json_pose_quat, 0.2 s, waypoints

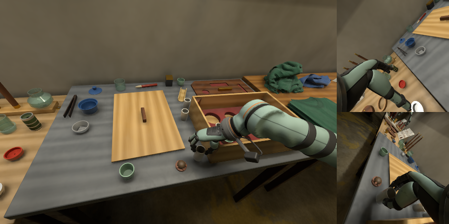R 453 -215 74, 1 0 -100, 53 84 0, 26, tips 13 20 104, 18 59 105, 3 59 105. L 520 358 190, 0 -1 -100, -100 0 0, 81, tips 13 10 103, 18 -89 104, 3 -90 105. Base. Head -14 26. Camera 241 -23 467, 70 -22 -68, -24 -97 7
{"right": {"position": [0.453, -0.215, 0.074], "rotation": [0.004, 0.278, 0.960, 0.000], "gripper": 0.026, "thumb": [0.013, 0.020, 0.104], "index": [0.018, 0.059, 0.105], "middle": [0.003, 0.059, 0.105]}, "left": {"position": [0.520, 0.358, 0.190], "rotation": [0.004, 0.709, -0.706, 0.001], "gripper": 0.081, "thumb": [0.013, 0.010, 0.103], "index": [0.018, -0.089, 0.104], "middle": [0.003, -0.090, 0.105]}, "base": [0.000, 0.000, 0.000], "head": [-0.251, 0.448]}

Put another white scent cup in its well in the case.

{"right": {"position": [0.455, -0.218, 0.117], "rotation": [0.004, 0.278, 0.961, 0.000], "gripper": 0.011, "thumb": [0.013, 0.030, 0.102], "index": [0.018, 0.053, 0.104], "middle": [0.004, 0.055, 0.104]}}
